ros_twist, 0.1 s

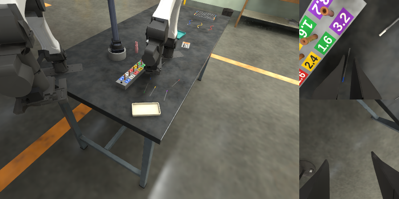R 398 -293 921, 2 5 -100, -2 100 5, 75. L 200 136 823, -15 1 -99, 36 93 -5, 16. Camera 832 -151 1317, -63 29 -72, 35 93 8

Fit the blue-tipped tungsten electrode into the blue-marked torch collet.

right_twist: {linear: {x: 0.000, y: 0.000, z: 0.000}, angular: {x: 0.00, y: 0.00, z: 0.00}}
right_gripper: {position: 0.075}
left_twist: {linear: {x: 0.006, y: -0.005, z: -0.003}, angular: {x: -0.02, y: -0.03, z: 0.00}}
left_gripper: {position: 0.016}
